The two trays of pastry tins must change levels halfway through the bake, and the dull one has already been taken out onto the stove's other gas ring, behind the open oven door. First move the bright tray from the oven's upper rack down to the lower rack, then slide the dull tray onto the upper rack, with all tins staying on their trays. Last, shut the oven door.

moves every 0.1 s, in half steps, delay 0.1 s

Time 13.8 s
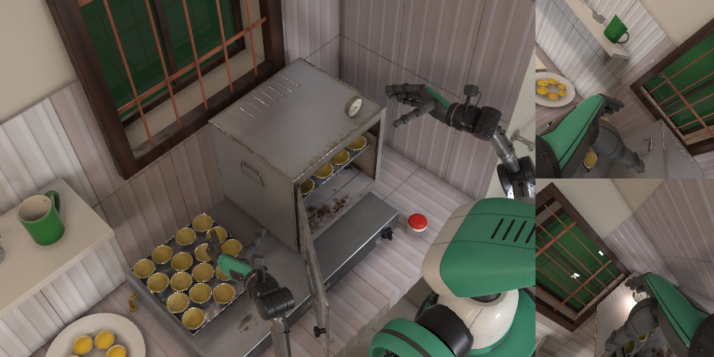C550 R558762523403522499498497600096t515488623i521606624m504606625r487607622l472604602e646825515 L460787450508518598599485495096t515512623i521394624m504394625r487393622l472396602e495850362

hold
R502494499 L500494500
R502482499e490490500 L502482499e504490512
R502466499e483476497 L502464499e509476520
R502448499e482462495 L502448499e511460522
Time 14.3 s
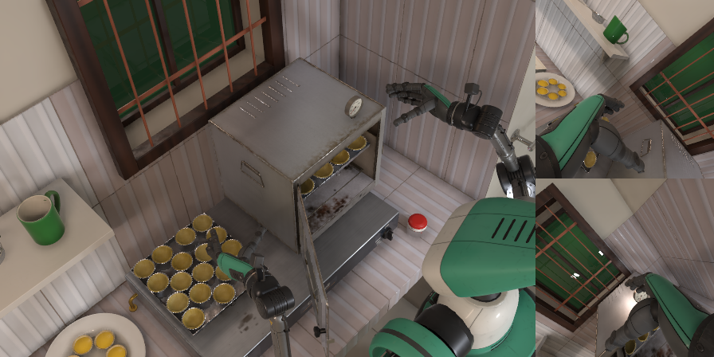C550 R558758523403522498498497600096t515488623i521606624m504606625r487607622l472604602e645823515 L460783450508517598599485495096t515512623i521394624m504394625r487393622l472396602e495847364

R502442499e482452498 L502442499e505452521
R500444500e484454499 L502446499e505454518
R497454500e488460496 L500452500e509458513
R498458501e491464494 L498456501e511460509
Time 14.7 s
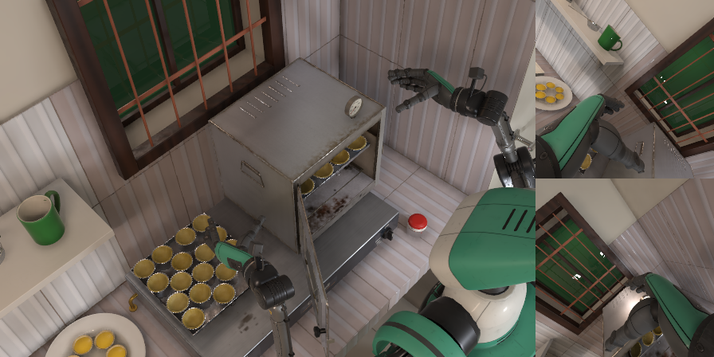C550 R559747523403522498498497600096t515488623i521606624m504606625r487607622l472604602e641813515 L461772449508518598599485494096t515512623i521394624m504394625r487393622l472396602e496838368

R498456501e489462495 L498456501e510458510
R500454500e488462496 L498454501e508460511
R500458500e487464495 L500458500e509462513
R498464501e487472492 L500464500e514466512
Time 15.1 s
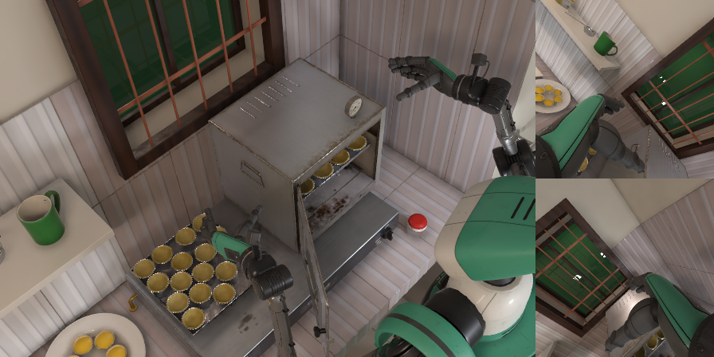C550 R558738523403522498498497600096t515488623i521606624m504606625r487607622l472604602e639806514 L460763450508518598599485494096t515512623i521394624m504394625r487393622l472396602e498829370

R498476501e487482492 L500476500e518476512
Re488496494 L498488501e512490511
Le507502507
hold
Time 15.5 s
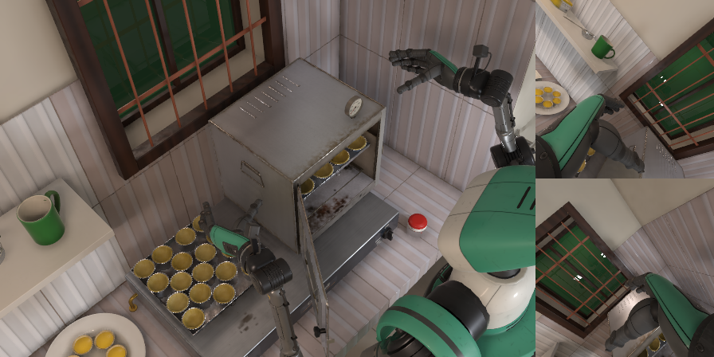C550 R558735523403522499498497600096t515488623i521606624m504606625r487607622l472604602e637804512 L460760450508518598599485495096t515512623i521394624m504394625r487393622l472396602e500827372

hold
hold
hold
E488497
E463489
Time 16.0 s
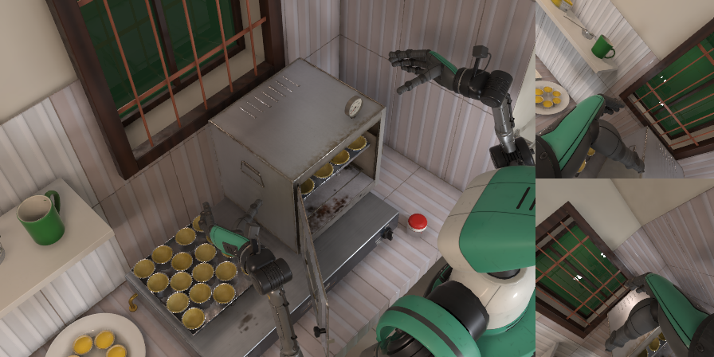C550 R558735523403522499498497600096t515488623i521606624m504606625r487607622l472604602e637804513 L460760450508518598599485495096t515512623i521394624m504394625r487393622l472396602e500827372

E435481
R500498500 E420477
E428479
hold
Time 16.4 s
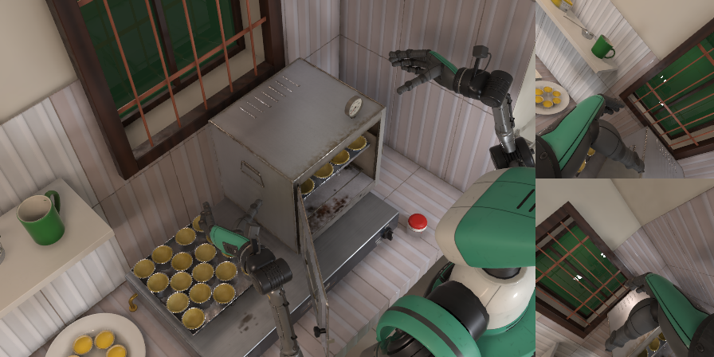C550 R558735523403522499498497600096t515488623i521606624m504606625r487607622l472604602e637804513 L460760450508518598599485495096t515512623i521394624m504394625r487393622l472396602e500827372

hold
hold
hold
hold
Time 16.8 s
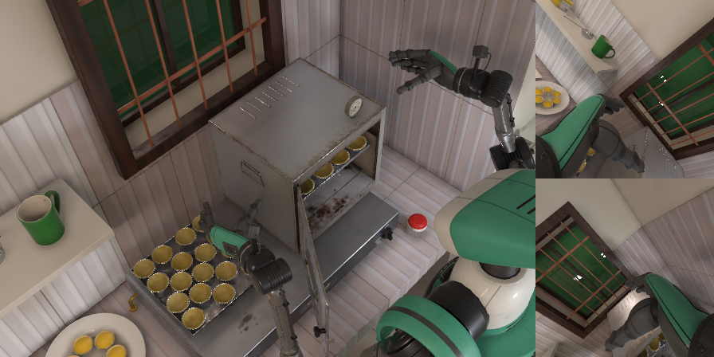C550 R558735523403522499498497600096t515488623i521606624m504606625r487607622l472604602e637804513 L460760450508518598599485495096t515512623i521394624m504394625r487393622l472396602e500827372

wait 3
R501498503502502501500
R500494510506504502500
R502492518512506503500
R502488528518510505500e503512495
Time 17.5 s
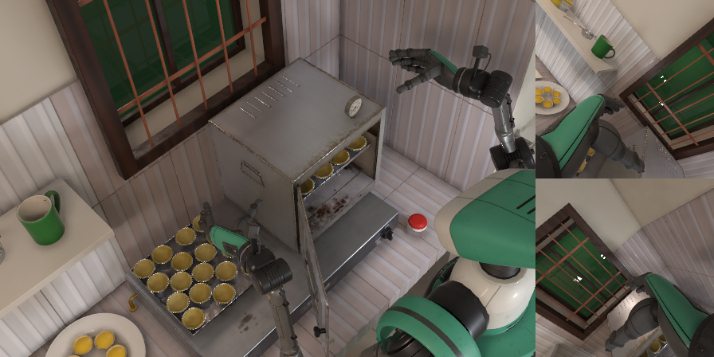C550 R558734524402522501500494600096t515488623i521606624m504606625r487607622l472604602e637804512 L460760450508518598599485495096t515512623i521394624m504394625r487393622l472396602e500827372

R507484536524514507500e503516492
R508482542530518506500e508518491
R513478548538522504500e515518489
R517478550545526502500e516520487
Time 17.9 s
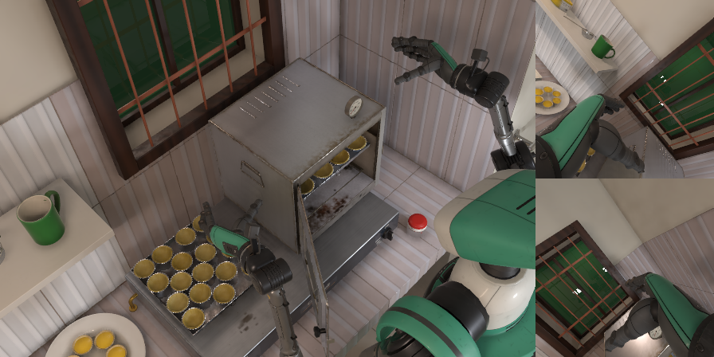C550 R560731533402517514510477597096t515488623i521606624m504606625r487607622l472604602e639807511 L460760450508518598599485495096t515512623i521394624m504394625r487393622l472396602e500827372

R523478552552530499500e519524484
R528478548558536494500e520526482
R529478542565540486500e521526480
R529480532571544481500e522528479
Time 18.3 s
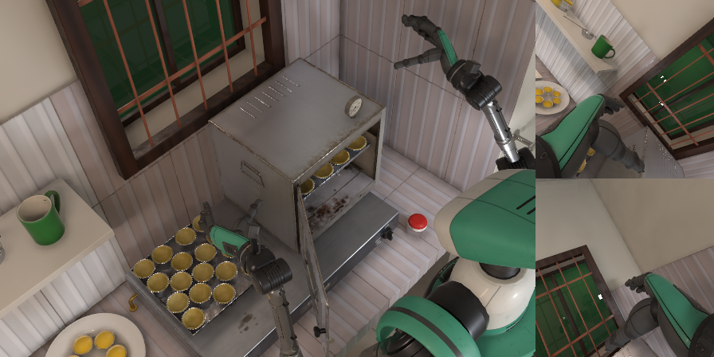C550 R565726543409510540527443577096t515488623i521606624m504606625r487607622l472604602e643812507 L460760450508518598599485495096t515512623i521394624m504394625r487393622l472396602e500827372

R527486524577546473500e527530475
R521492512583550464500e528530473
R513500499585552457500e529528472
R500512486588554449500e530526470
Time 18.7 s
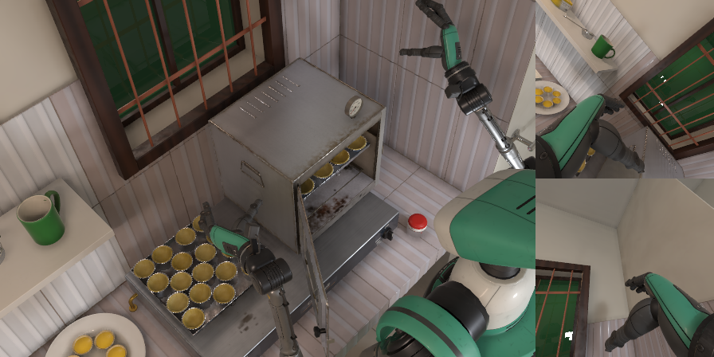C550 R570723549427497569527407526096t515488623i521606624m504606625r487607622l472604602e649817502 L460760450508518598599485494096t515512623i521394624m504394625r487393622l472396602e500827372

R485526475591554441500e531524468
R470542470592552432500e534522468
R458562466592550425500
R449584465591548420500
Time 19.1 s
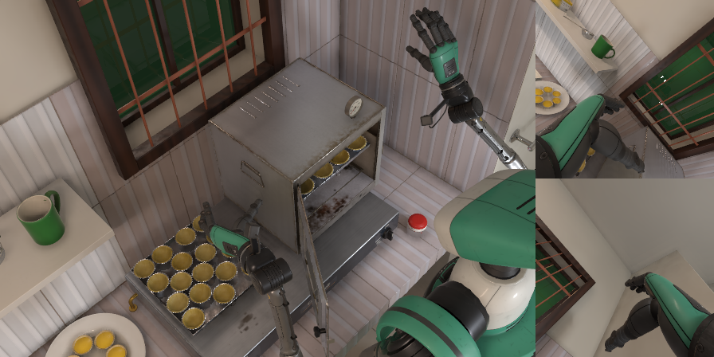C550 R568729544450475583483409462096t515488623i521606624m504606625r487607622l472604602e656821496 L460760450508518598599485495096t515512623i521394624m504394625r487393622l472396602e500827372

R441606467591544417500
R439626473589538413500e536510469
R445646482585532411500e536506469
R456662489580528407500e539500471 L500500500
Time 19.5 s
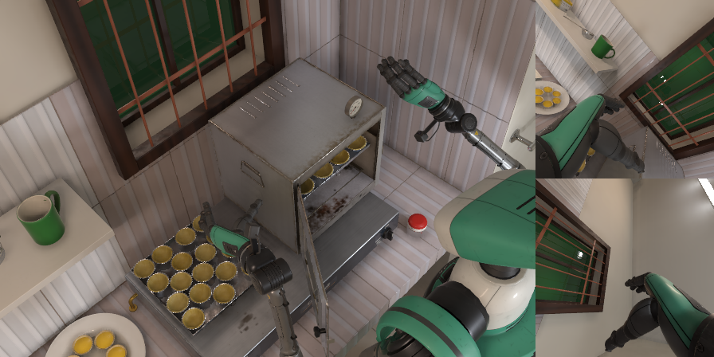C550 R556750537452452573429472435096t515488623i521606624m504606625r487607622l472604602e663824489 L460760450508518598599485495096t515512623i521394624m504394625r487393622l472396602e500827372

R471670497575522408500e536498472
R487674505568516408500e536494476
R503672509561512411500e533492477
R520664514556508415500e529492479
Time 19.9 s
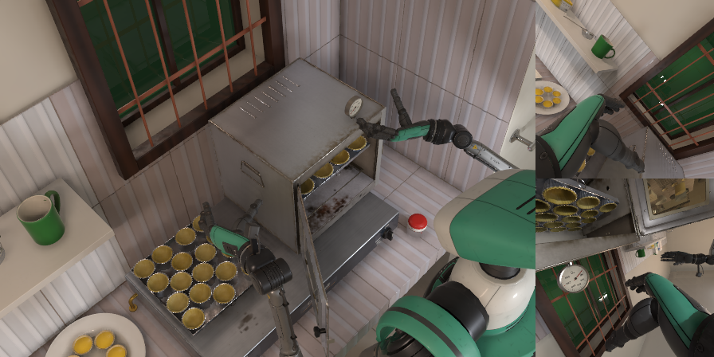C550 R550784536431456557428551452096t515488623i521606624m504606625r487607622l472604602e670824483 L460760450508518598599485495096t515512623i521394624m504394625r487393622l472396602e500827372

R533652515548504419500e525494481
R544638518540502423500e521494483
R549620517533502431500e520494485
R552602516526500440500e516494487
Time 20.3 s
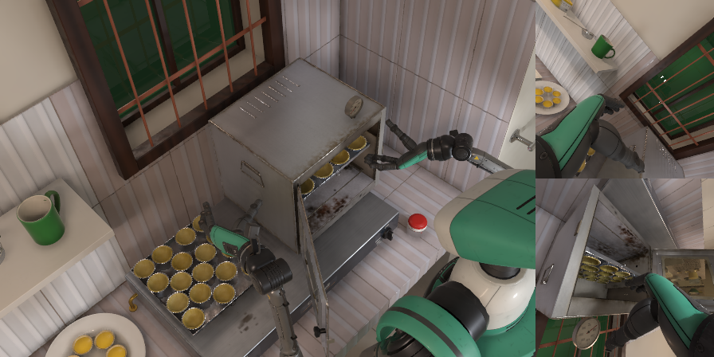C550 R557816539414482547469592478096t515488623i521606624m504606625r487607622l472604602e674823479 L460760450508518598599485495096t515512623i521394624m504394625r487393622l472396602e500827372

R549584514522500450500e514494490
R543566512517500458500e510496492
R534548507513500467500e506496495
R525532505507500478500e505498496
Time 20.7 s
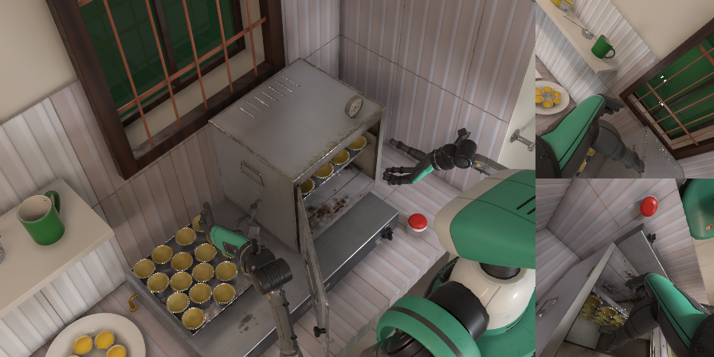C550 R567833541411505545502600493096t515488623i521606624m504606625r487607622l472604602e677822477 L460760450508518598599485495096t515512623i521394624m504394625r487393622l472396602e500827372

R513516502503500488500e503500499
R504504501
hold
hold
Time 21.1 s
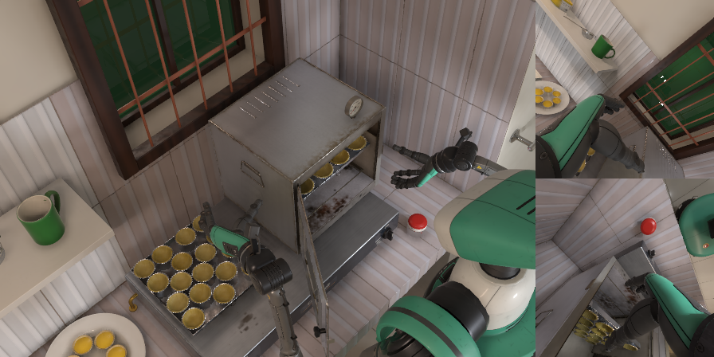C550 R569836542412511545509599495096t515488623i521606624m504606625r487607622l472604602e677822477 L460760450508518598599485495096t515512623i521394624m504394625r487393622l472396602e500827372

hold
R499500502t500501500i500499500m500499500r500499500l500499500
R496500502t500506501i500494501m500493500r500493500l500495503
R493502503t500511501i500489501m500488500r500488500l500492504
R489502502t500515501i500486501m500488500r500488500
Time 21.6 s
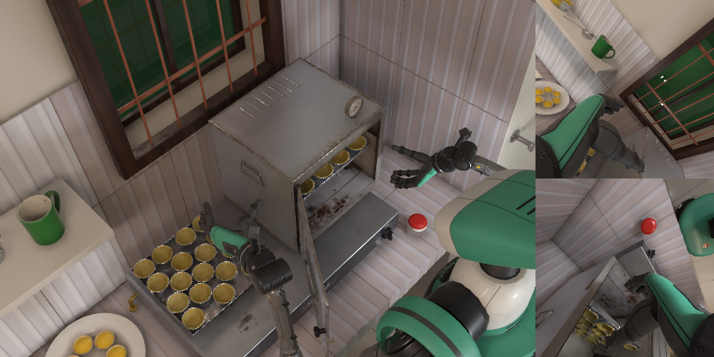C550 R568836542412510545509599495090t515494624i521599625m504599625r488599622l472600605e677822477 L460760450508518598599485495096t515512623i521394624m504394625r487393622l472396602e500827372

R485504504t500513500i500488500m500488500r500488500l501493503
R481504506t500512500i500489500m500488500r500488500l501493503
R481506506t500513500i500489500m500488500r500488500l500489502
R479506505t500513500i500488500m500488500r500488500l500486501
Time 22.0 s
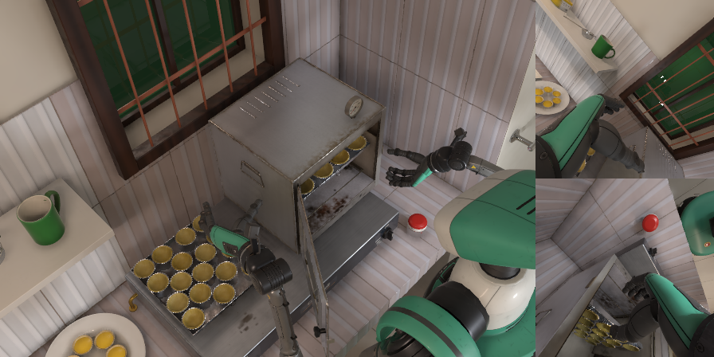C550 R565837543412510546509599495057t515511624i521583626m504584625r488584622l473589609e674823480 L460760450508518598599485495096t515512623i521394624m504394625r487393622l472396602e500827372

R478506507t500511500i500488500m500488500r500488500l500488500
R478506507t500508500i500495500m500493500r500495500l500489500
R478506507t500502500i500495500m500495500r500495500l500494500
R479506505t500502500m500497500r500497500l500496500
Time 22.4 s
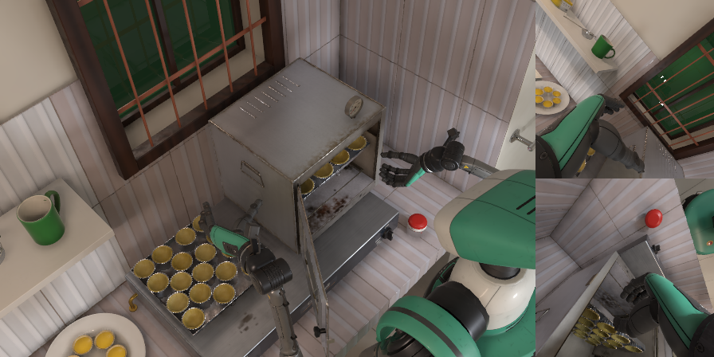C550 R561839545412510546509599495035t515522624i521572626m504572625r488573622l473574609e670824482 L460760450508518598599485495096t515512623i521394624m504394625r487393622l472396602e500827372

R479506505t500502499i500496499
R479506505t501511498i500493499m500497499
R480506508t500501500i500499500m500499500
R478506507t500505499i500498499m500498499
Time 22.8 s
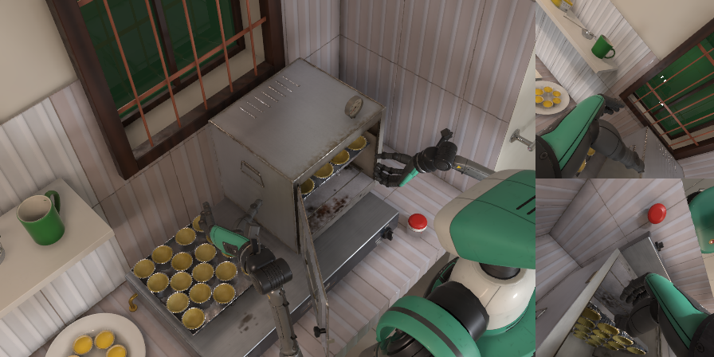C550 R556840546412510546509599495025t516528623i521566625m504569625r488571622l473573609e666825484 L460760450508518598599485495096t515512623i521394624m504394625r487393622l472396602e500827372

R478506507t499495501i500504500m500501500
R478504507
R481504506i500503501m500501501
R482504505
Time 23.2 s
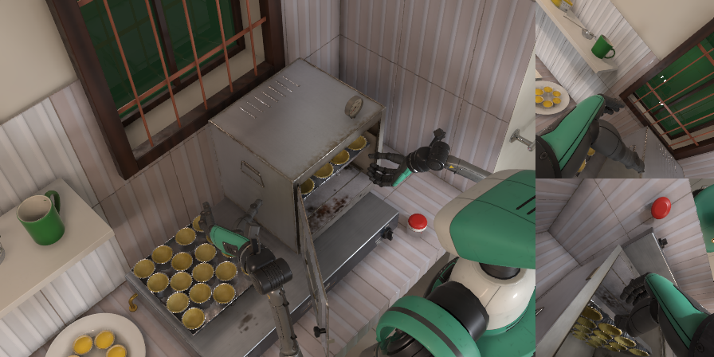C550 R552841547412510546509599495031t515524624i521570625m504570625r488571622l473573609e662827486 L460760450508518598599485495096t515512623i521394624m504394625r487393622l472396602e500827372

R485504504
R488504504
R491502503
R494502501
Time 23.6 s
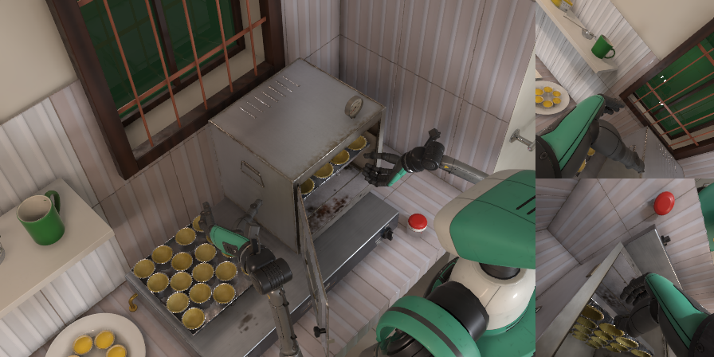C550 R549842548412510545509599495031t515524624i521570625m504570626r488571622l473573609e659828487 L460760450508518598599485495096t515512623i521394624m504394625r487393622l472396602e500827372

R497500501
hold
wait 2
R495498504
R488498507500502500500
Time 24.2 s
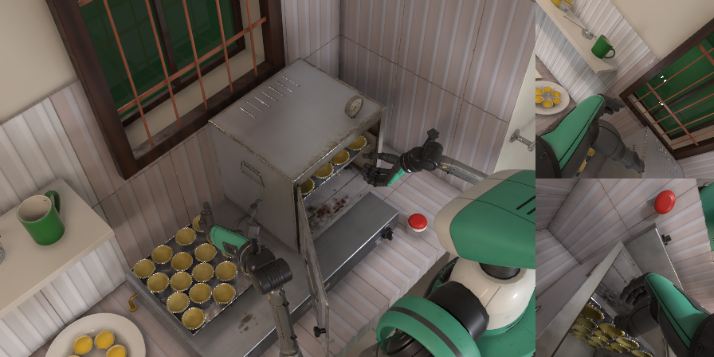C550 R549842548412510545509599495031t515524624i521570625m504570626r488571622l473573609e659828487 L460760450508518598599485495096t515512623i521394624m504394625r487393622l472396602e500827372

R480496511500504500500
R474496514500506500500
R471498517
R474502516
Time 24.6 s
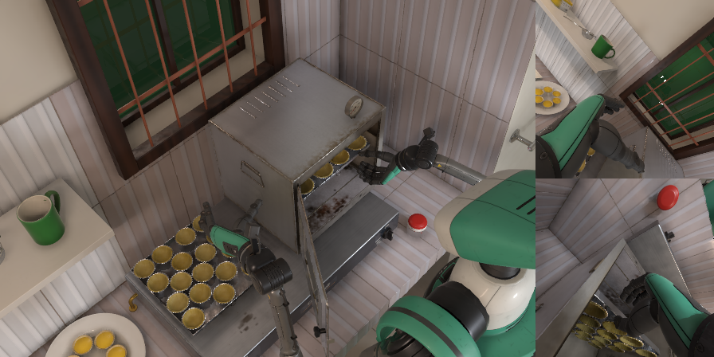C550 R545842551413510548509599495031t515524624i521570625m504570626r488571622l473573609e653829489 L460760450508518598599485495096t515512623i521394624m504394625r487393622l472396602e500827372

R480506515
R482508512
R482506512
R484504513
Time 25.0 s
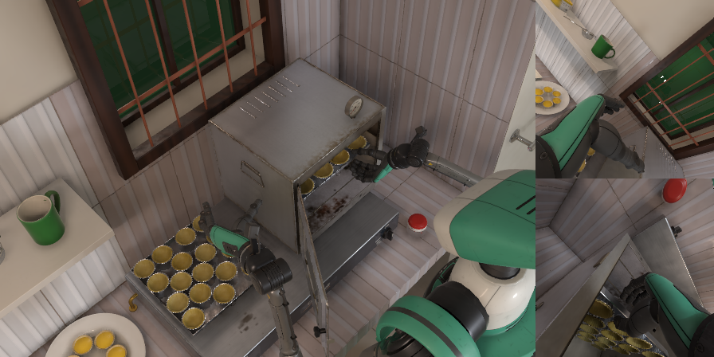C550 R540843554413510548509599495031t515524624i521570625m504570626r488571622l473573609e648830490 L460760450508518598599485495096t515512623i521394624m504394625r487393622l472396602e500827372

R485504511
R487502508t500503500i500497500m500497500r500497500l500497500
R491500506501500503500t500505500i500495500m500495500r500495500l500495500
R496498502503500507500t500505500i500495500m500494500r500495500l500495500
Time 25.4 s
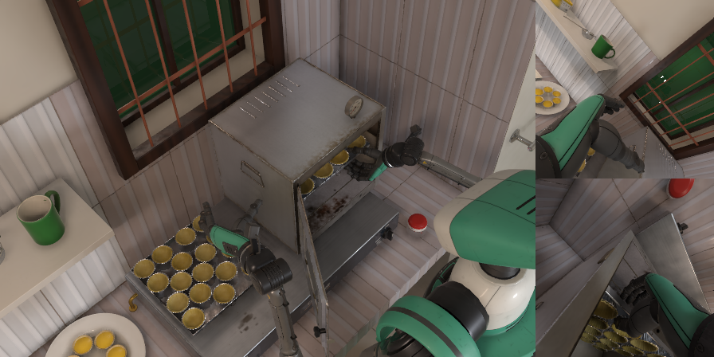C550 R537843556413510548509599495029t515524624i521568625m504568626r488569622l472571609e645830491 L460760450508518598599485495096t515512623i521394624m504394625r487393622l472396602e500827372

R499498502507500512500t500499500i500495500m500494500r500495500l500495500
R499496502509500516500i500495500m500494500r500495500l500495500
R499496502511500520500i500495500m500494500r500495500l500495500
R500496500511500520500i500494500m500494500r500495500l500495500
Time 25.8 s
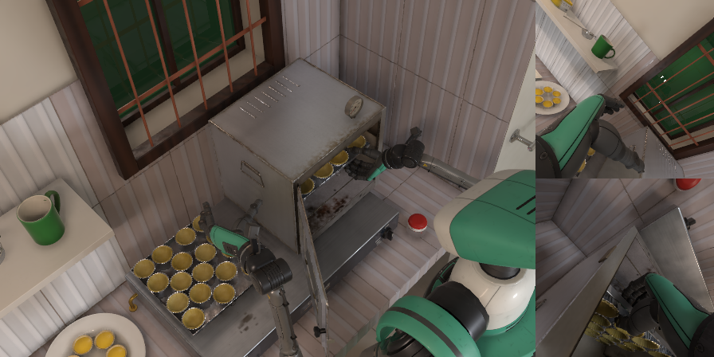C550 R537843557413500548500600499021t514525624i521562626m504560626r488562622l472564609e647831489 L460760450508518598599485495096t515512623i521394624m504394625r487393622l472396602e500827372

R498496499511500520500i500494500m500494500r500495500l500495500
R497496501511502520500i500494500m500499499r500495500l500495500
R499494502510502517500t501507499i500497499m500497498r500493500l500493500
R499494502508500513500t502521494i499490495m500494496
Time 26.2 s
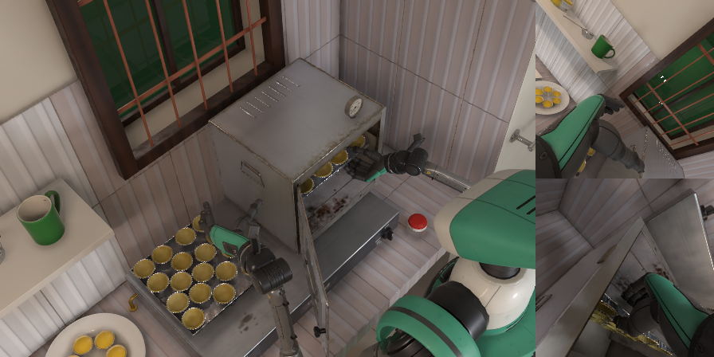C550 R537842557414485549487599507018t515524624i521557626m504558626r488557622l472558609e649834484 L460760450508518598599485495096t515512623i521394624m504394625r487393622l472396602e500827372

R498494499506500509500t504535486i499483491m501490495r501494498
Rt505538481i499478489m501488494r501492496
Rt504533483i499477488m501487493r501490495
Rt503530485i498475487m500485493l501498499
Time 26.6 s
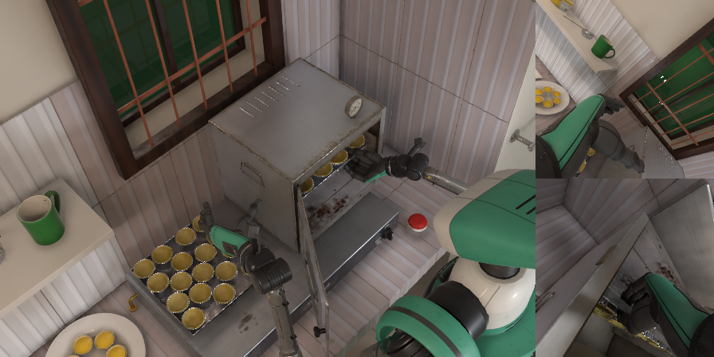C550 R536842557414481548484598510004t516538621i520557625m505556625r487556623l472554609e649834484 L460760450508518598599485495096t515512623i521394624m504394625r487393622l472396602e500827372

hold
Rt503527487i499478489m500487494l501497499
hold
R501494498i498482491m502490495l502497499
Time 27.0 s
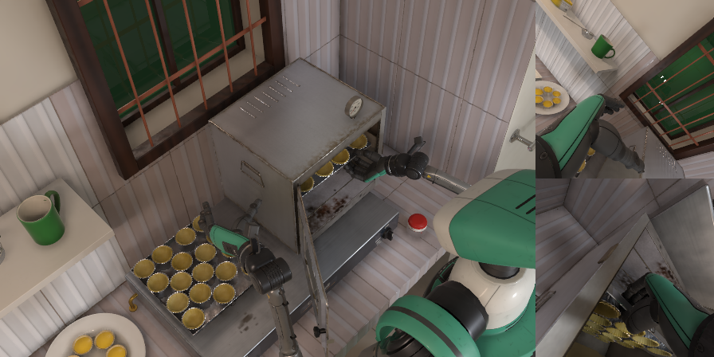C550 R536841557414481548484598510000t516541620i521552623m503553623r487553621l472553609e649834484 L460760450508518598599485495096t515512623i521394624m504394625r487393622l472396602e500827372

R498486499499500504500
R498480499498500503500
R498474496497500501500t502525488
R499472494497500501500
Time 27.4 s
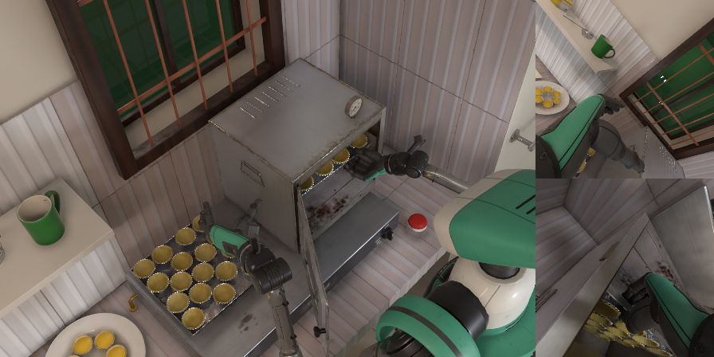C550 R536840557414483548486599509000t516541620i521552624m504553624r487553621l472553609e649834485 L460760450508518598599485495096t515512623i521394624m504394625r487393622l472396602e500827372

R498472496
R497480498
R498488499502500508500
hold
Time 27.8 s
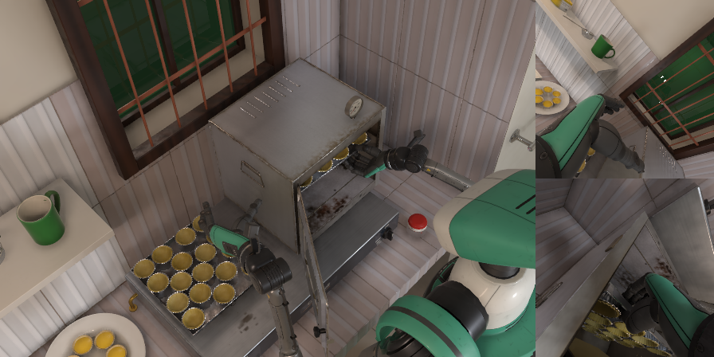C550 R536836556414486549488599507000t516541620i521552624m504553624r487553621l472553609e648833486 L460760450508518598599485495096t515512623i521394624m504394625r487393622l472396602e500827372

Rt501524488r502491496l503497499
hold
hold
hold
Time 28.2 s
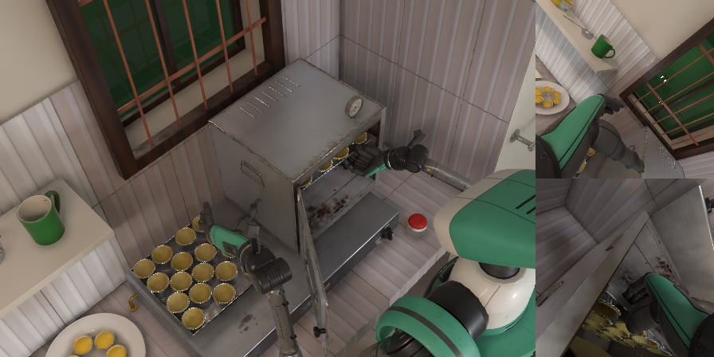C550 R536836557414485549487599508000t516541620i521552624m504553624r487553621l472553609e648833486 L460760450508518598599485495096t515512623i521394624m504394625r487393622l472396602e500827372

R499496497
R501494496t501523489m501489494
hold
hold
hold
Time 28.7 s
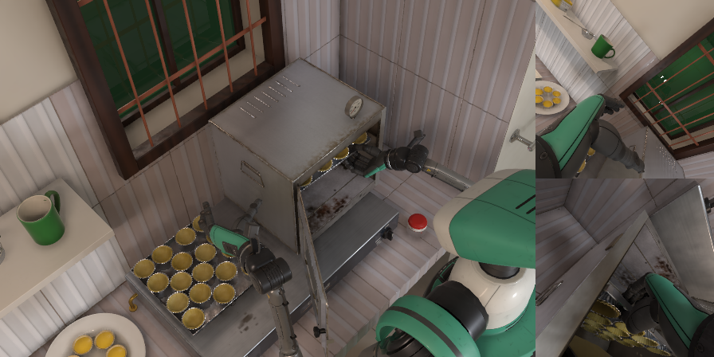C550 R536835556414485549487599508000t516541620i521552624m506553624r487553621l472553609e648833486 L460760450508518598599485495096t515512623i521394624m504394625r487393622l472396602e500827372

R505496493500498507500
R509498487499498504500
R516500477497498501500
R523500467494496498500t500522490r502490495l503496498
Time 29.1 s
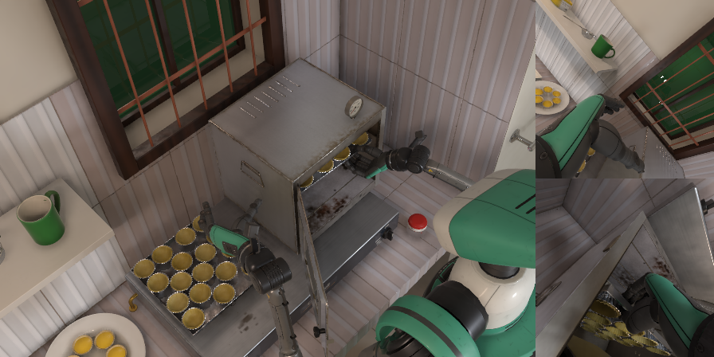C550 R537836554413487548488599506000t516541620i521552624m506553624r487553621l473552609e650833485 L460760450508518598599485495096t515512623i521394624m504394625r487393622l472396602e500827372

R534502453492496497500
R546502444495496497500
R555502438498498499500l501499500
R560502434499498502500
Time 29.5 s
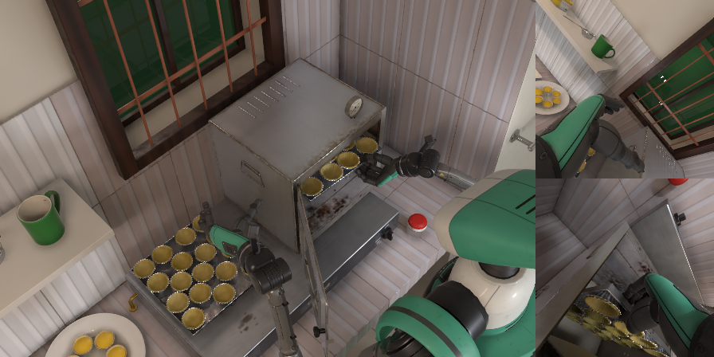C550 R546837544412494546493600501000t516540620i521552624m506553623r488552621l474551608e660831481 L460760450508518598599485494096t515512623i521394624m504394625r487393622l472396602e500827372

R564502432
R567500430503498507500
R569500431504498508500
R571504432504496508500
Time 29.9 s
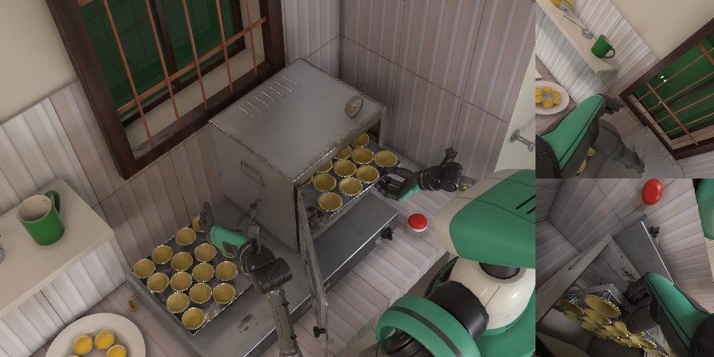C550 R559838530411494545493600500000t516540620i521552624m506553623r488552621l474551608e675827469 L460760450508518598599485494096t515512623i521394624m504394625r487393622l472396602e500827372

R573508439504496508500t501522491l500498499
R576510443506494509500
R581510446506492509500
R581514449506488509500e569408431
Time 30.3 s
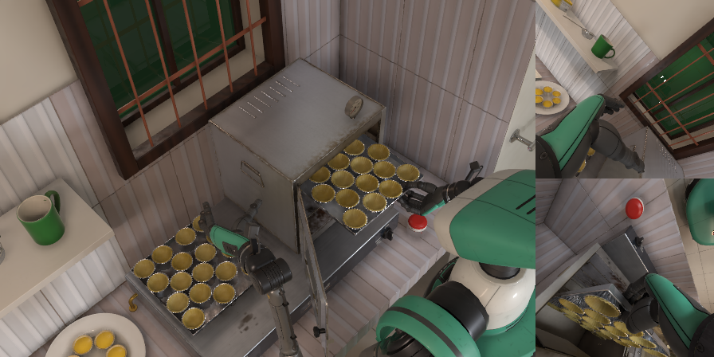C550 R574840518409491541491600502000t516540621i521552624m506552623r488552621l473550608e691815454 L460760450508518598599485494096t515512623i521394624m504394625r487393622l472396602e500827372

R575516454504488508500e552414439
R570518461504490508500e528444420
R561522464504494505500e500486393
R552532463502496504500e474516378
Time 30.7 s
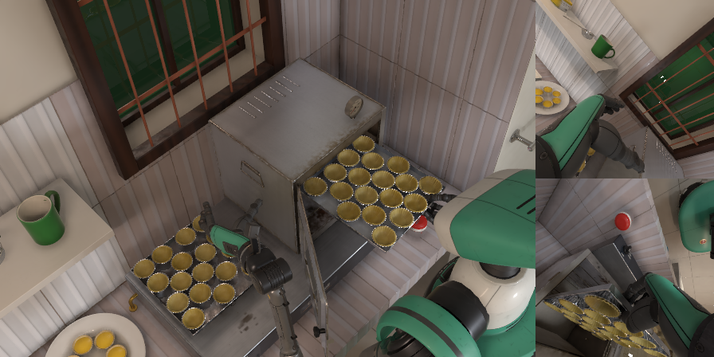C550 R588844509407490534490599503000t516540621i521552624m506552623r488552621l473550608e697804438 L460760450508518598599485494096t515512623i521394624m504394625r487393622l472396602e500827372

R535542459e459530387
R520550460499504504500e450532400
R502556465498510503500e449534422
R489556470494512501500e460526448
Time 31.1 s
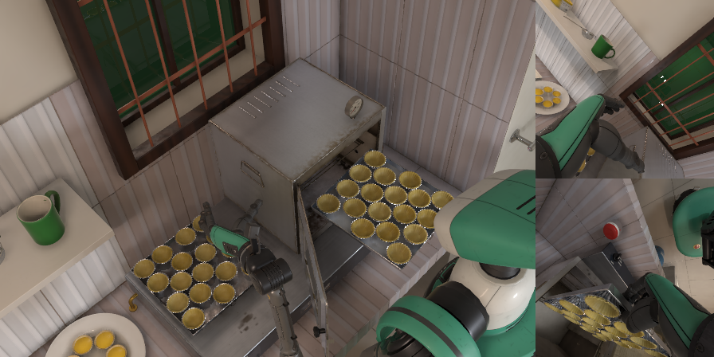C550 R594854502407491537491600503000t516540621i521552624m506552623r488552621l473550608e688809418 L460760450508518598599485495096t515512623i521394624m504394625r487393622l472396602e500827372

R482550473496514499500e472518471
R481540478497512501500e481510482
R485528483499510502500e487508491
R489516488498506503500e497502501
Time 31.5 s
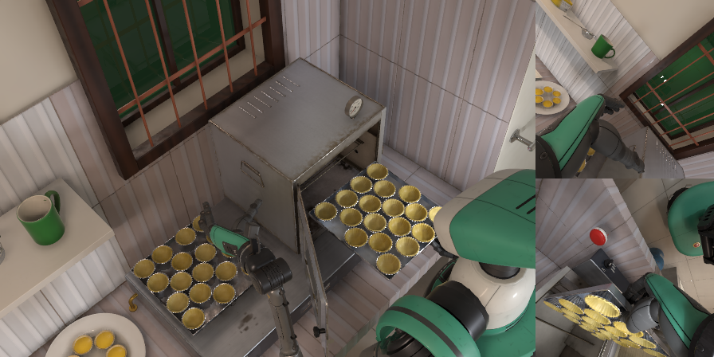C550 R591863498411494544494600501000t516540621i521552624m506552623r488552621l473550608e683813412 L460760450508518598599485495096t515512623i521394624m504394625r487393622l472396602e500827372

R494508491e505500506
Re508498510
Rm499488494e508498510
R496494499e506496509
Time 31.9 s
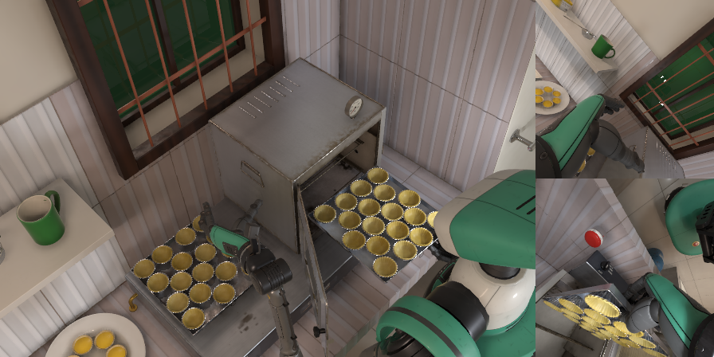C550 R590865497411495546495600499000t516540621i521552624m505552623r488552621l473550608e683813412 L460760450508518598599485495096t515512623i521394624m504394625r487393622l472396602e500827372

Re506498509
Rt502522490m502490494e506498509
Re508498510
Re507496507
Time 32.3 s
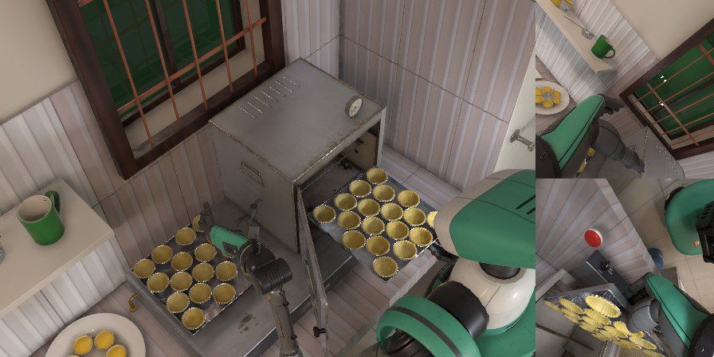C550 R590865496411495546495600499000t516540621i521552624m505552623r489552621l473549608e683813412 L460760450508518598599485495096t515512623i521394624m504394625r487393622l472396602e500827372

R496496502504500505500m500489494e508498510
R493496507505500503500e509502518
R487498513505498503500e508512527
R477496523506496502500i499483491m499488493e497526532
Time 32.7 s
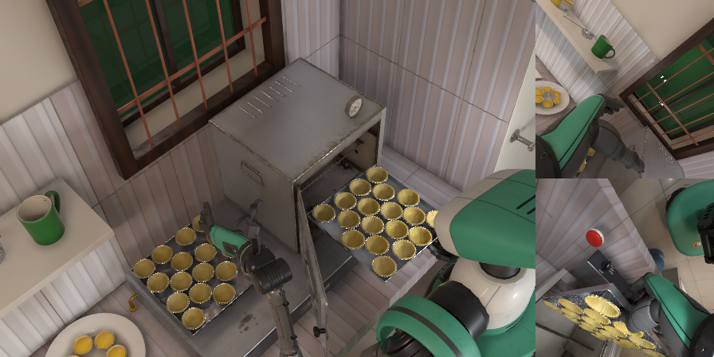C550 R589865498411495545495600501000t516540621i521552624m507552623r489552621l473549608e683814414 L460760450508518598599485495096t515512623i521394624m504394625r487393622l472396602e500827372

R466496535508494503500e485542536
R454496546508494503500e472556544
R446498555506494502500i500483491m497487492e462564552
R440498559e454566556
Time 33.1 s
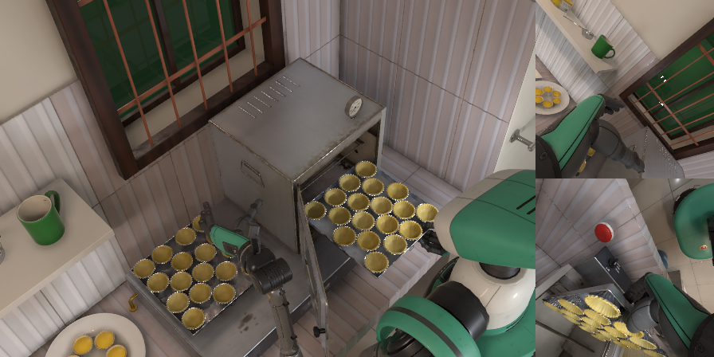C550 R581865506409495541497600505000t516540621i519551623m507552623r489551621l473549607e677825421 L460760450508518598599485495096t515512623i521394624m504394625r487393622l472396602e500827372

R439496560i500482491m498488493e450560558
R440496559m500490495e448554559
R440496559m500489494e445548559
R440500559e442542560
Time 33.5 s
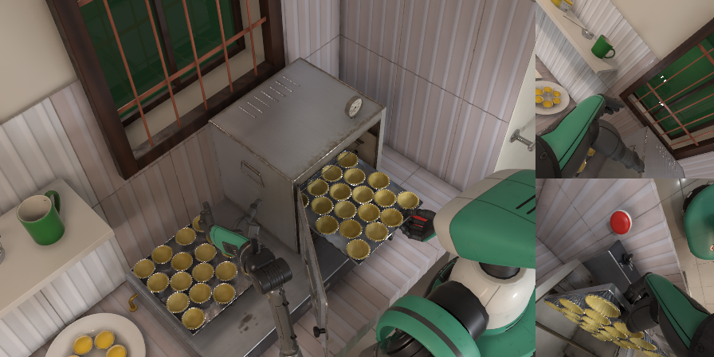C550 R569865519409496540498600505000t516540621i521552623m505552623r489551620l473549607e667837433 L460760450508518598599485495096t515512623i521394624m504394625r487393622l472396602e500827372

R439500560e444536561
R441502561i499484491m497487492e451528568
R442504560e454520570
R443504558m498488493e452516567
